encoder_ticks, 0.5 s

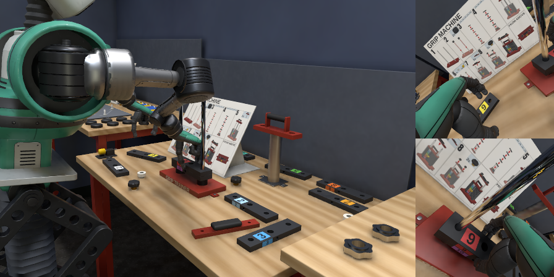R joints 94 5 -114 87 45 -71 97, 517 71 74, 5 -10 -99, 100 2 5, 46, tips 14 19 124, 23 80 126, 7 80 126, -10 43 56, -22 42 50. L joints 108 86 -118 124 51 -49 54, 462 322 141, 0 0 -100, -100 -1 0, 64, tips 15 -7 124, 24 -86 125, 6 -87 125, -10 -40 66, -21 -39 59. Torso joints 249. Base. Camera -137 -938 483, 57 78 -25, 81 -58 2
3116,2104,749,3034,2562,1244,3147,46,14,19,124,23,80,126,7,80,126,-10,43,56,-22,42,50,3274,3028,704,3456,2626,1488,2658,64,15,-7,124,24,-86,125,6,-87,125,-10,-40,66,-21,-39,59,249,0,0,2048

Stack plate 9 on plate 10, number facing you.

3116,2104,750,3036,2565,1243,3147,67,15,6,124,23,92,126,7,92,125,-10,41,60,-21,39,53,3274,3028,704,3456,2626,1488,2658,64,15,-7,124,24,-86,125,6,-86,125,-10,-40,66,-21,-39,59,249,0,0,2048
